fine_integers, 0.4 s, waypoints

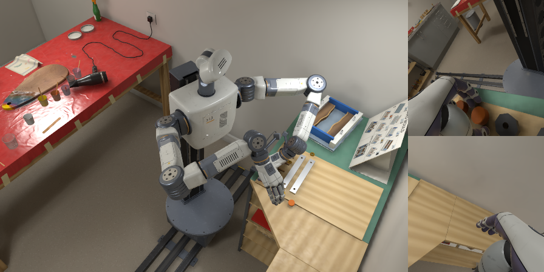R 551 -73 1160, 0 0 -100, 100 0 0, 96, tips 15 -12 123, 21 106 124, 4 106 125, -13 107 122, -28 104 102. L 353 166 867, 0 0 -100, 47 88 0, 42, tips 15 -19 125, 24 -75 126, 6 -75 125, -10 -40 66, -21 -39 60. Base. Camera 994 -742 2296, -53 41 -74, 61 80 1
55129,-7326,115992,22212,22216,-15,9600,1495,-1202,12307,2111,10565,12424,395,10633,12532,-1254,10668,12163,-2814,10436,10223,35289,16562,86702,-7608,-30457,-17,4179,1500,-1864,12479,2383,-7538,12562,627,-7548,12525,-1004,-4005,6634,-2118,-3903,5990,0,0,0

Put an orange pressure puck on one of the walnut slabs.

55107,-7332,116026,22216,22215,-4,9600,1492,-1200,12307,2112,10562,12425,393,10631,12533,-1256,10666,12164,-2815,10434,10224,35333,16517,86542,-7510,-30507,33,3121,1500,-2464,12479,2383,-6938,12562,627,-7048,12525,-1018,-4019,6587,-2118,-3910,5958,-17,54,-2
